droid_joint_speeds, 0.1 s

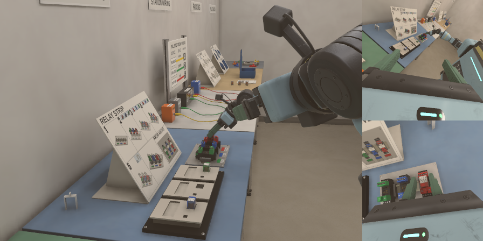R joints -11 70 17 78 -105 39 -3, 422 -721 75, 66 -18 -73, -26 -97 0, 32. L joints 65 49 -19 110 -60 76 -11, 417 179 426, 9 -94 -34, -94 -19 29, 110. Torso joints 506. Base. Camera 565 683 542, -1 -96 -28, -100 2 -3

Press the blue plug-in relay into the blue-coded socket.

[-0.40, -0.06, 0.58, 0.45, 0.08, 0.26, -0.03, 0.71, 0.00, 0.00, 0.00, 0.00, 0.00, 0.00, 0.00, 0.00, 0.000, 0.000, 0.000, 0.00]
